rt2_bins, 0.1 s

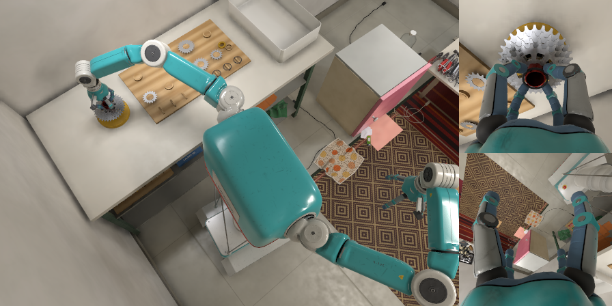R 375 -305 282, 0 0 -100, 0 100 0, 126, tips 0 -73 123, 72 0 123, 0 72 123, -72 0 123. L -364 645 102, 0 -2 -100, -95 -31 1, 38, tips 0 26 123, 26 0 123, 0 -25 123, -25 0 123. Base. Camera -237 -268 1332, 17 33 -93, 87 -49 -1

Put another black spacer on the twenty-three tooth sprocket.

0 128 128 128 128 128 128 0 128 128 128 128 128 128 128 128 128 128 128 128 127 127 127 128 128 128 209 128 128 128 128 128 128 128 128 128 128 128 128 128 128 128
